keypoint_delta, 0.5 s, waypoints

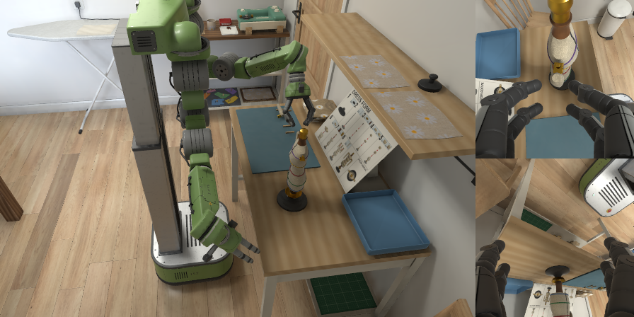R 1 928 629, 30 86 42, -75 -6 66, 126, tips 18 -74 147, 18 74 147, -18 74 147, -18 -74 147. L 238 734 1028, 9 83 -55, -100 9 -2, 34, tips 19 25 147, 18 -25 147, -18 -24 147, -18 25 147. Base. Camera 1049, 0 67 75, 100 -1 0

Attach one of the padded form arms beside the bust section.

R500500499500501501500501501i500500500m500500500r500500500 L513476448474526571483534561t500500500i500500500m500500500r500500500 B500500500
